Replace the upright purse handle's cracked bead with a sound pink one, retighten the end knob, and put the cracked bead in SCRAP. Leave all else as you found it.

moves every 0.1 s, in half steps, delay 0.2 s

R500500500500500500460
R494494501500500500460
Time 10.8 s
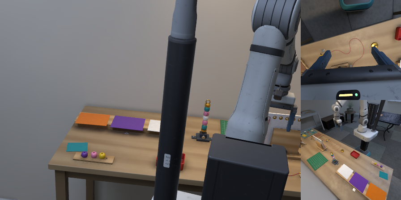C523 R612635518500600500404500526110e572528449

R486488504500498500460
R473472509500496500460
R458456515500496500460
R438438522500494500460
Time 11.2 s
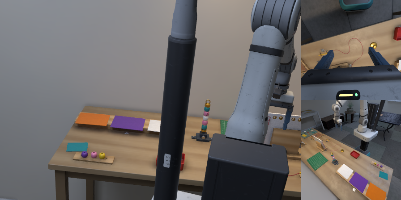C523 R609632519500600500403500525085e571528448

R421422526500494500463
R411414527500494500500
R407410530500494500500
R407408532500494502500
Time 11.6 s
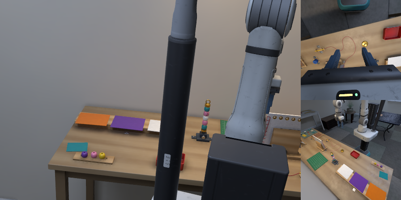C523 R595618524500600499402500521049e566526442

R407408532500492502500
R407408532500492502500
R407408530500494502500
R407408530500494502500
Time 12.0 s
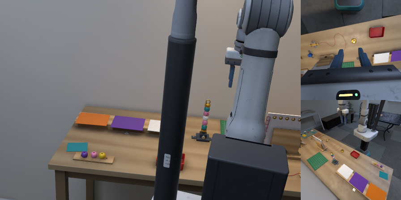C523 R576599531500600500401500516039e563526440

R407408532500494500500
R407410532500494500500
R409412532500494502500
R419420528500494502500
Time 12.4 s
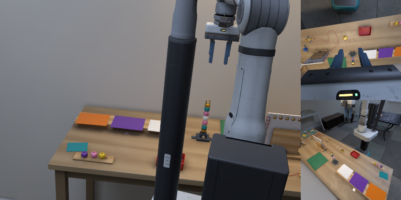C523 R557580537501600500401501512039e561526444

R432432523500494502500
R450452518500494500500
R467468512
R483484506
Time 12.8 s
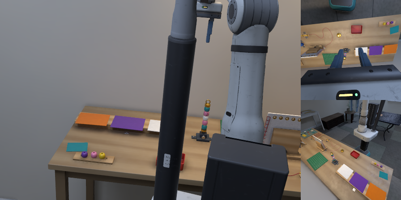C523 R543566542500600500400500508039e558528452

hold
hold
hold
hold
R503508506
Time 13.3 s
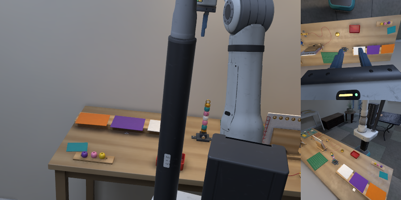C523 R541564542500600500400500507039e557528454

R508518515500506500500
R516536530500522500500
R522554544500542500500
R527570555500564502500
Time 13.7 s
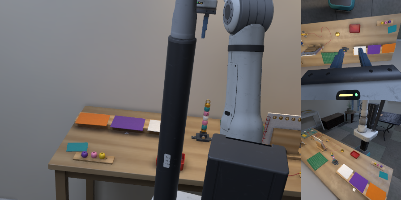C523 R542568545500600500401500513039e557529456

R532582562500580502500
R537586566502588500500
R537588566502590500500
R535586566500590500500
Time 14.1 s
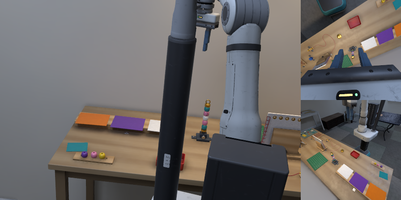C523 R548584557500600500420500560039e558532465

R535586568500592500500
R535586568502592500500
R535588566502590500500
R535586566502590500500
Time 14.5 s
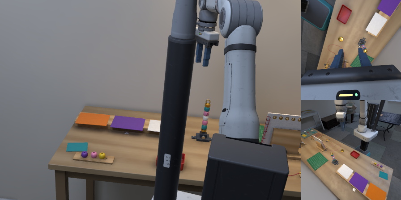C523 R555601571500600499472501596039e560538478

R535586568500590500500
R537588566500592500500
R537586566502590500500
R537586566502588500500
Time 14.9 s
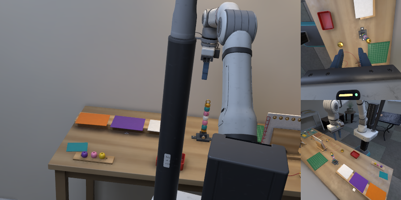C523 R563619584500600499535501594039e562547492

R534584564502580500500
R530578559502562500500
R526564549502540500500
R518544534502520500500
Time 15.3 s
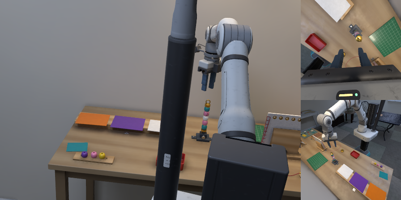C523 R570636597500600499579500562039e565560506

R511528521
R505512509
hold
hold
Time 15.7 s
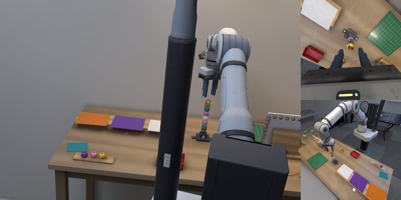C523 R572643602500600500584500555039e567566511

hold
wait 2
R500510498
R498524496
R498542496
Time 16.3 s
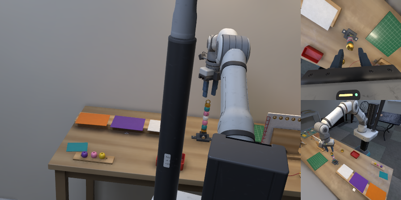C523 R572644602500600500584500555039e567566511

R498550496
R499546496
R500532498
hold
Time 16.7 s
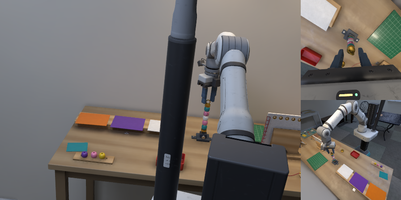C523 R572653602500600500584500555039e567568512

R500504500
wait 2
R502502500500500500461
R502504498
R502504498
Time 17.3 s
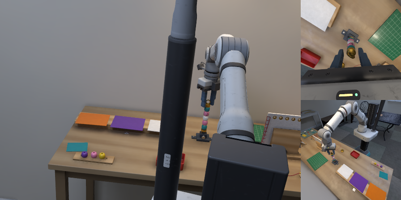C523 R572655602500600500584500555039e567568512

R502502498
hold
R500502498500496500500
R500502498500478500500
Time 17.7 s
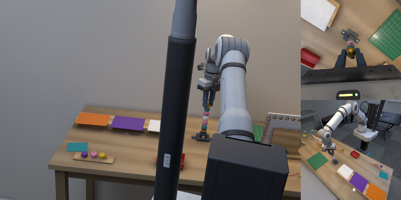C523 R572655601500600500584500555024e567568512

R500502498498452500500
R500500500498420500500
R500500500500396500500
R500500500500384500500
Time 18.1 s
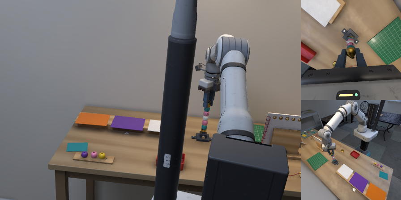C523 R573655601500600500564500577024e567569513

R500500498500382498500
R498500498500380498500
R498498498500380498500
R498498498498382500500
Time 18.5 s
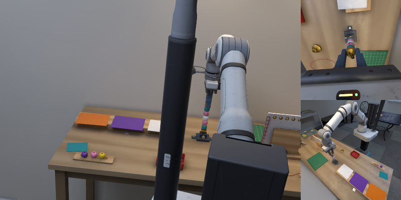C523 R573655602500600500477500597024e567568512

R499498496498382500500
R499498496498382500500
R499498496500380498500
R499498496500380498500
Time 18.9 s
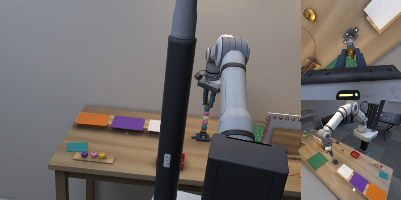C523 R572655602500600500418500558024e567568513

R499496496498382498500
R501496496498382498500
R501496496500382498500
R501496496500382498500
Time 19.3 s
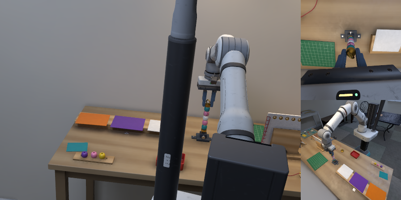C523 R572655602499600500402500479024e567569513

R501496496500382498500
R503496496500382498500
R503494496500382498500
R503494496500382498500
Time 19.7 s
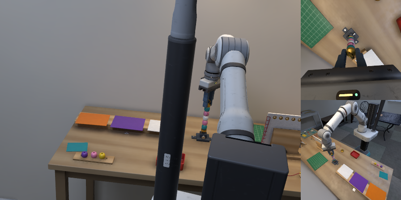C523 R572655602499600500449500414024e567569513

R504494498500380498500
R504494498502380498500
R504494498502384498500
R504494498502400498500
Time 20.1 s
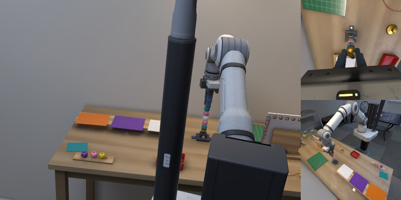C523 R572655601499600500529500404024e567569513

R504494499500422498500
R504494499500454498500
hold
hold
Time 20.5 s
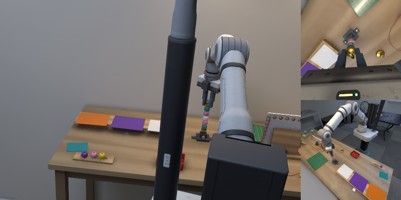C523 R572655601500600499576500435024e567569513

hold
R502496500502502500510
R502498500502502500509
R502500500
R500502500500504498500
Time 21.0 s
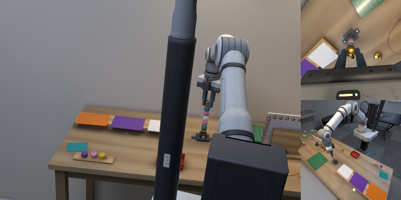C523 R572655601500600500576501435032e567568512

R500500500500522500500
R500498500500548500500
R502498500500580500500
R500500500500604500500
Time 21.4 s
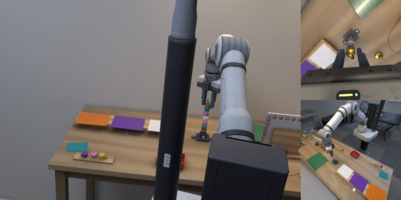C523 R572655601500600500569500428033e567568512

R500500498500616502500
R500500498500618502500
R500500500500618500500
R500500500500618500500
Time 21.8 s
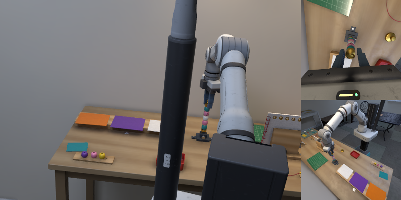C523 R572655601500600500495500400033e567568512

R500500500500618500500
R500498500500618502500
R500498500500618502500
R500500500500618500500
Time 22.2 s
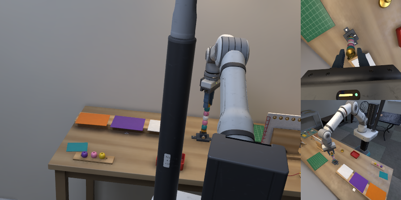C523 R573655601500600500430500428033e567568512

R500500498500618500500
R500500500500618500500
R500498500500618502500
R500498500500620502500
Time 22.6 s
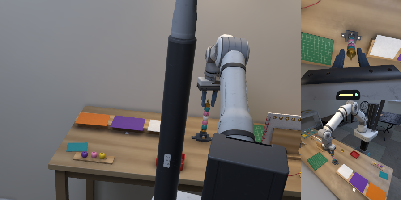C523 R572655601500600500400500503033e567568513

R500498500500620500500
R500500500500618500500
R500500500502618500500
R500500498502618500500
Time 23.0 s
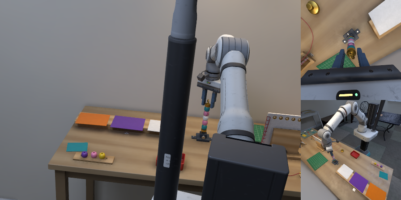C523 R572655601500600500435500576033e567569513

R500498498500618500500
R500500498500618502500
R500500500500618502500
R500498500500616500500
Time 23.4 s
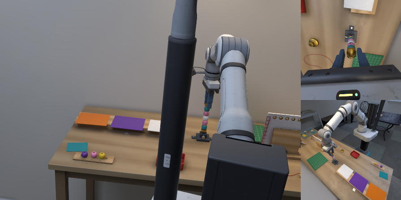C523 R572655601500600500511500599033e567568512

R500500500500600500500
R500500500500578500500
R500500500502546500500
R500498500
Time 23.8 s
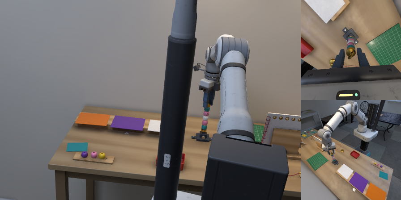C523 R572656601500600500576500565033e567569513

R500500500500502500500
hold
R500500500
hold
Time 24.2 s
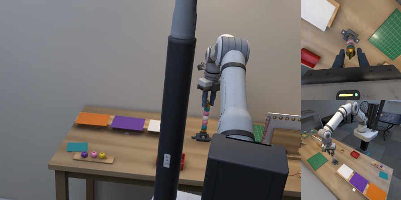C523 R573655601500600500584500555033e567569513

hold
R500500498500500500467
hold
R500498500
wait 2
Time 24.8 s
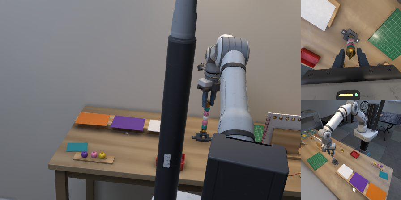C523 R572655601500600500584500555027e567568513

hold
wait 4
R498498500500496500500
R498498500500478500500
R498498500500452500500
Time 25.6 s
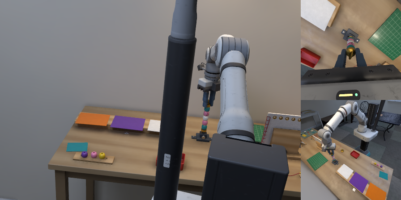C523 R572655601500600500583500555024e567568513

R498498500500420500500
R498498500500396500500
R498496500500384500500
R498496500500380500500
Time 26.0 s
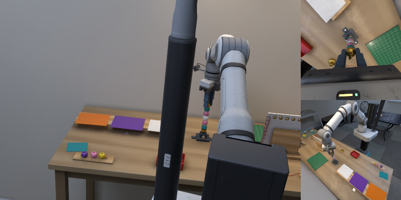C523 R573655601500600500548500588024e567568513

R498496498500380500500
R498496498500380500500
R498496498500380498500
R498496498500380498500
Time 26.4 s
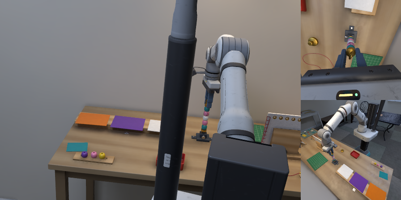C523 R573655602500600500468500595024e567568513

R498494496500380498500
R498494496498380500500
R499494496498380500500
R499494496498380498500
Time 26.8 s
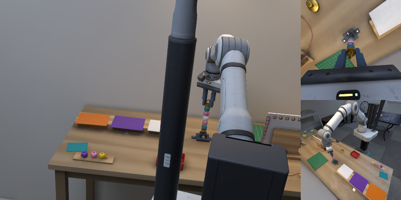C523 R572655602500600500408500540024e567568512

R499494496500380498500
R501494496500380498500
R501492496500380498500
R501492496500380498500
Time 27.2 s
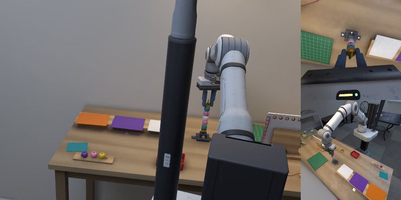C523 R572655602500600500408500460024e567568512

R501492496500380498500
R501492496500380498500
R504492498500380498500
R504492498500380498500
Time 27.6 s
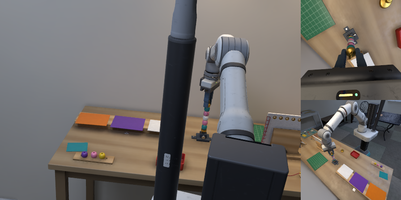C523 R572655602499600500467500405024e567568512

R504490498500380498500
R504490498500384498500
R504490499500398498500
R502490500502420498500
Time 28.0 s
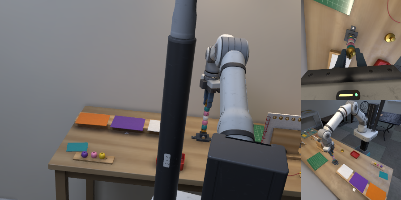C523 R572655601500600499547500412024e567568512

R502490500502454500500
R502490500502480500500
hold
hold
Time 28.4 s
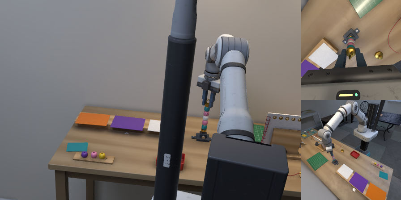C523 R572655601500600500576500435024e567568512

R502494500500500500510
R502496500500500500509
hold
R500502500500504500500
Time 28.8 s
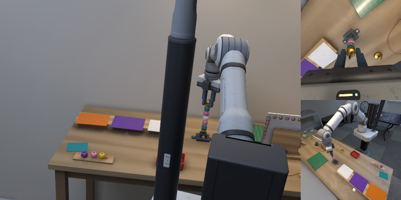C523 R572654601500600500576500436034e567568512

R500502500500524500500
R500500498500548500500
R500500498500580500500
R500500500500604500500
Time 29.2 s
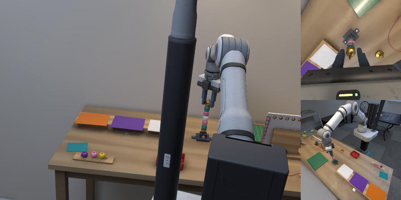C523 R572655601500600500565500424033e567568513

R500500500500616500500
R500500500500618500500
R500498500500618500500
R500500500502618500500
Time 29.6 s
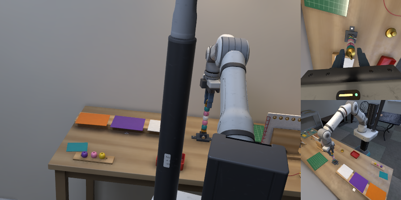C523 R572655601500600500495500400033e567568513

R500500500500618500500
R500500498500618500500
R500500498500618502500
R500500500502618500500
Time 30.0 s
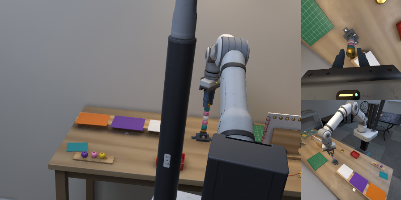C523 R572655601500600500417500444033e567569513

R500498500500618500500
R500500500500618502500
R500500500500618502500
R500498498500620500500
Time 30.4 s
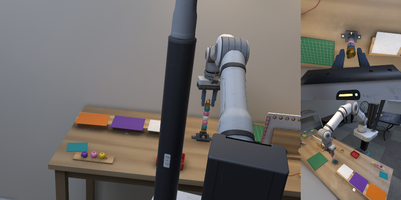C523 R572655601500600500401500513033e567568512

R498498500500620500500
R500500500500618500500
R502500500502618502500
R500500500502618500500
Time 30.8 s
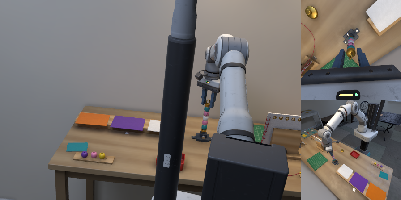C523 R572655601500600500443500582033e567569513

R500498500500618500500
R500500498500618502500
R500500500500618502500
R500498498500616500500
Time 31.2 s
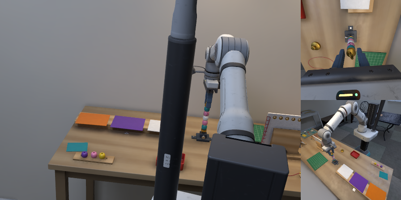C523 R572655601500600500521500598033e567568513

R498500500500600500500
R500500500500578500500
R500500500502546500500
hold
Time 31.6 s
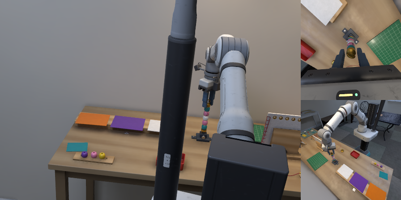C523 R572655601500600500579500561033e567569513

hold
hold
R500500500500500500467
hold
R500498498
